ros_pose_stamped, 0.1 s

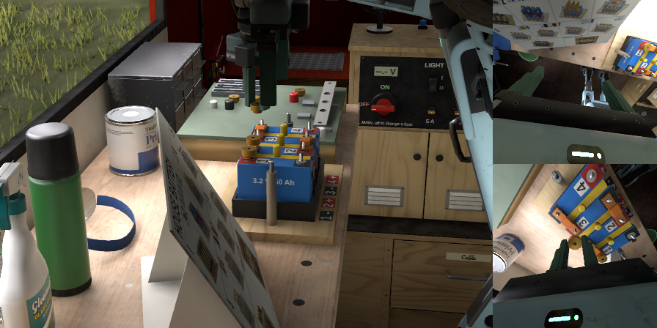R 459 -24 196, 1 -1 -100, -86 51 -1, 25. L 376 339 345, 0 0 -100, 0 -100 0, 110. Base. Camera 228 1389 669, 16 -91 -39, -99 -17 -2
right_pose: {position: {x: 0.4589, y: -0.0237, z: 0.1960}, orientation: {x: -0.495, y: 0.869, z: -0.005, w: 0.002}}
right_gripper: {position: 0.0247}
left_pose: {position: {x: 0.3756, y: 0.3389, z: 0.3448}, orientation: {x: 1.000, y: 0.000, z: -0.001, w: 0.000}}
left_gripper: {position: 0.1100}
base: {forward: 0.0000, left: 0.0000, turn_left: 0.000}

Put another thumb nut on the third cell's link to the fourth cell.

right_pose: {position: {x: 0.4590, y: -0.0237, z: 0.1862}, orientation: {x: -0.494, y: 0.870, z: -0.004, w: 0.003}}
right_gripper: {position: 0.0003}
left_pose: {position: {x: 0.3753, y: 0.3388, z: 0.3452}, orientation: {x: 1.000, y: 0.000, z: -0.001, w: 0.000}}
